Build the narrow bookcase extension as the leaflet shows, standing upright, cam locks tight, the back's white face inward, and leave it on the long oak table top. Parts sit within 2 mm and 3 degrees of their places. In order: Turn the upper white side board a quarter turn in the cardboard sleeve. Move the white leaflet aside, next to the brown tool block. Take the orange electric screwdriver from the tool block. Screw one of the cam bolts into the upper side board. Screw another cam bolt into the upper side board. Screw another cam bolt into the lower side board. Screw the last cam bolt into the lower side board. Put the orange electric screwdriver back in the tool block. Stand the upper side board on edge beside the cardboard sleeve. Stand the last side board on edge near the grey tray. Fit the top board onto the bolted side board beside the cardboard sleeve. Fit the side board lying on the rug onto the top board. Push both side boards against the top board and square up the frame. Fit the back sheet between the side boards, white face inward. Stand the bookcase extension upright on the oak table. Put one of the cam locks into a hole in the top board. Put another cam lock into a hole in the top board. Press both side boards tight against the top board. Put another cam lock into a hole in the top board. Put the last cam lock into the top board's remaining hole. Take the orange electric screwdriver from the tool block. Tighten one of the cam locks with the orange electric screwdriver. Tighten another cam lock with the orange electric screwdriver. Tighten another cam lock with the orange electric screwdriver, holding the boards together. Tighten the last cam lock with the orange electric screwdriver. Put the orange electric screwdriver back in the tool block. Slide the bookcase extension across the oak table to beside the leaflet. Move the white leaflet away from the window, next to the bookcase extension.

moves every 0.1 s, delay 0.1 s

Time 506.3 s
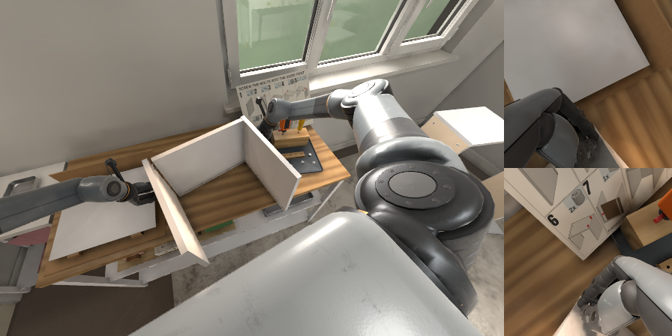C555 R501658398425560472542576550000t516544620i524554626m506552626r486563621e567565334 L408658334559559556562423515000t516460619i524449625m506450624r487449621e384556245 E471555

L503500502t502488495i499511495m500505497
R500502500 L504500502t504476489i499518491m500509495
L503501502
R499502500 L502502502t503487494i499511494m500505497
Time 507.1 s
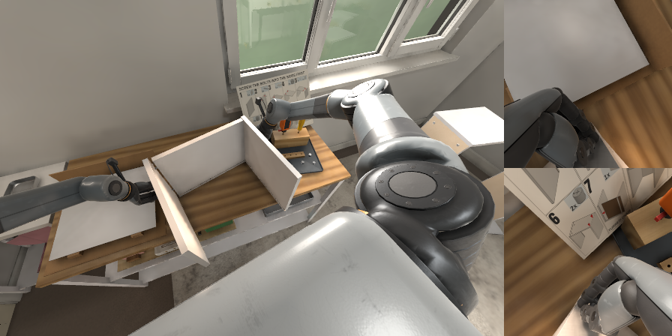C555 R501658397425560472542576550000t516544620i524554626m506552625r486563621e567565334 L409658335559559556562423515000t516457619i524451624m506452625r487451621e384556245 E471555

Ri500498499 Lt501504502i500502499m500499499r500497500
R499501499 L505500503t501502502
L505500503t501501501i500504498m500500498
Rt500504499i500495498m500497499r500499500 Lt502500501i500506497
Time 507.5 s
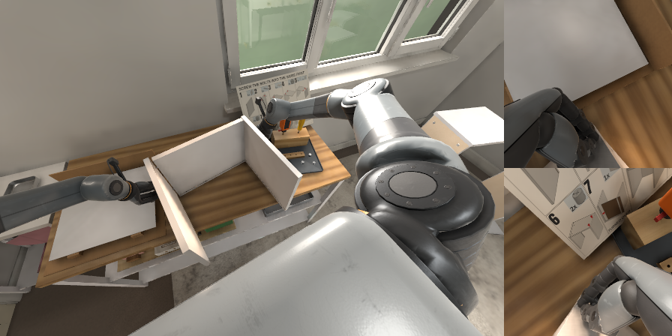C555 R501658397425560472542576550000t516546620i524554625m506553625r486563621e567564334 L409658335558559556562423516000t516457620i524449625m506450625r487449621e384556246 E471555

R498502498t501515493i499487495m500493497r500497499 L505501503t502499500m500502498
Rt502517492i499486494 Lt502499500i499507497m500503498
Rt501509496i499491497m500495498 Lt501498500
R498502498t501504498i499494498m500497498r500500501 L505502502t501502501i500505498m500502499
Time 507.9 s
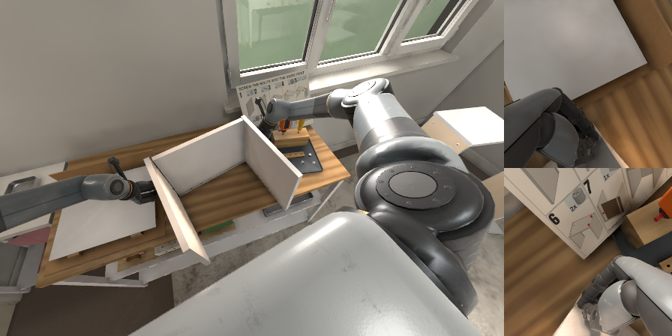C555 R501658397425560472542576550000t515548619i524553625m506552625r486560620e567564334 L409658335558559556562423515000t517456619i524449625m506450624r487449621e384556246 E471555

R497502498t501500501i500496499m500498499r500501501 L505502503t500509503i500501500m500501500
Rt501499501 Lt501503501i500505498m500502499
Rr500499500 L505501503t501496498i499509496m500505498
R496502498t501501501m500497499 L506501503t501495498i499510496
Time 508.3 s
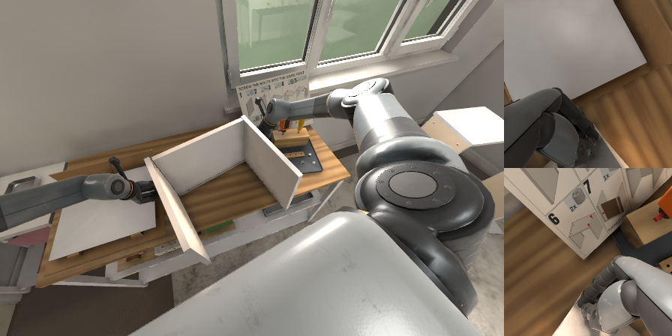C555 R501658397425560472542576550000t516547620i524554626m506553625r486561621e567564334 L410658336558559556562423515000t517456619i524448625m506449624r487449621e385556247 E471555

Rt501502501i499493498 Lt501495498i499510496
R496502497t501503500i499492497m500496498 L505502503t501497499i499512496m500508498r500504500
Rt502504500i499491497r500499500 L506502503t501502501i499509497m500507498
R496503497t501503500 Lt501506503i499506498m500505499
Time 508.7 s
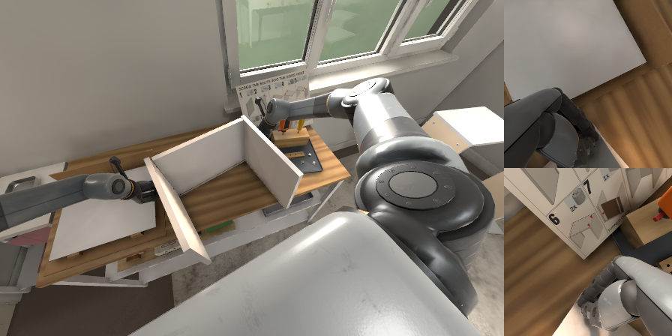C555 R501658397425560472542576550000t516549620i524555626m506554626r486560621e567564334 L410658336558559556563424516000t516456619i524449625m506451625r487450621e385556247 E471555

R495503497t501500501i499492497m500496498 L507501504t501506503m500503499
Rt501500501
Rt501499501i499492497 L508501505t501504502i500504498m500499498r500496500
R495503496 L508501506t501505503i499507498m500503499r500500501
L508501506t501504503i500504498m500500499r500496500
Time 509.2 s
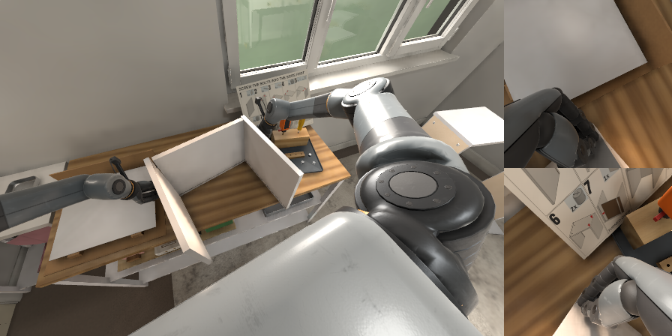C555 R500658397425560473542576550000t516550621i524556626m506554626r486559621e567564335 L410658336558559556563424516000t517456619i524449625m506451625r487452621e385556247 E471555

R494504497 L508502506t501504503i500506498m500501499r500498500
Ri499490497 L508502506t501504502
R493504496 L508502506t501504502i499507497m500502498
L508502507t501503502i499508497m500503498
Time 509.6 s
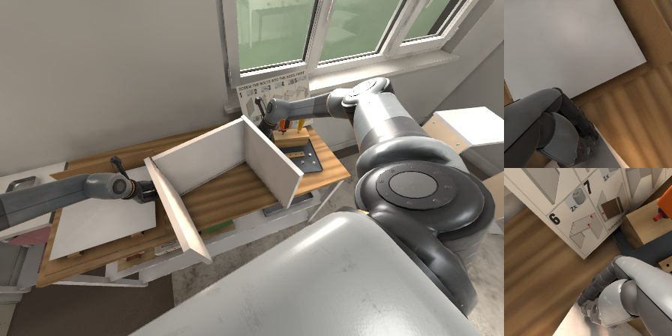C555 R500658397425560473542576550000t516550621i524556626m506554626r486559621e567564335 L411658336558559556563424516000t517454619i524447626m506449625r487449621e385556248 E471555

L509501507t501507503i499509497m500507499r500504500
R493504496 L509501507t501508503
Lm500506499
Lm500505498
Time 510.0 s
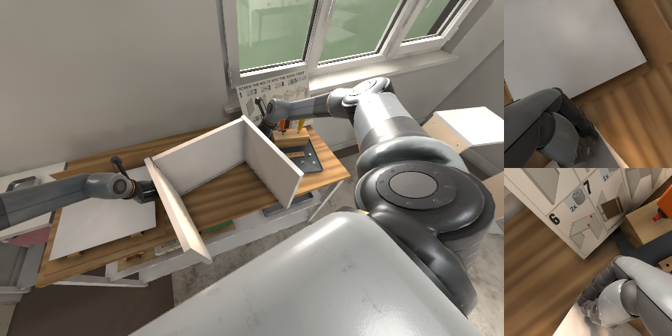C555 R501658397425560473542575550000t516550621i524556626m506554626r486559621e567564335 L411658336558560556563424516000t516455619i524447625m506450625r487451621e385556248 E471555

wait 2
R492504495 L511500508
R491504494 L512500509
R490504493 L513500509e504496508
R489504493 L513500510
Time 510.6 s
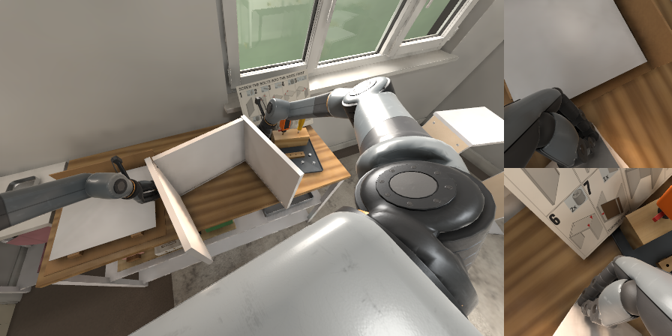C555 R501658397425561473543575550000t516550621i524557626m506555626r486559621e567564335 L411658336558560555563424516000t516455619i524448625m506450625r487453621e385556248 E471555

R488504492 L514501510
R487504492 L515501511
R486504491 L516501511
R485504490 L516501511
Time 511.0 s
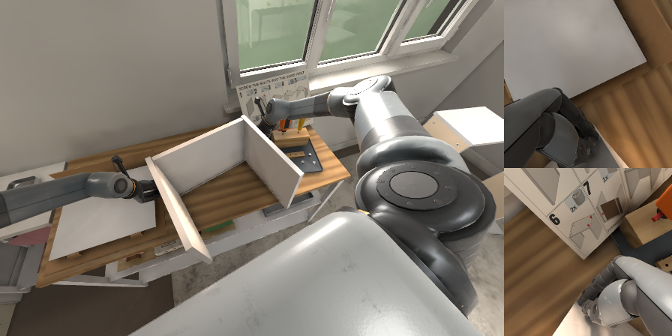C555 R500657397425561473543575550000t516551621i524557627m506556626r486559621e567563335 L411658337557560556563424517000t516455619i524448625m506450625r487453621e386555249 E471555

R484505490 L517501512
R483505489 L518501512
R482505489 L518501512
R480505488 L519501512
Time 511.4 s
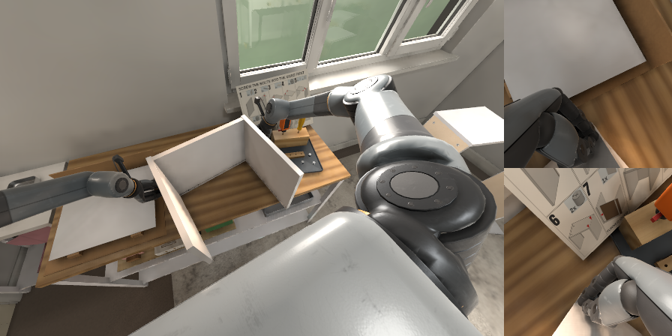C555 R500657397426562474544574551000t516552620i524557627m506557626r486559621e567562335 L411658337557560555563425517000t516455619i524448625m506450625r487453621e386554250 E471555

R479505486 L519501512
L520501513
R478506485
hold
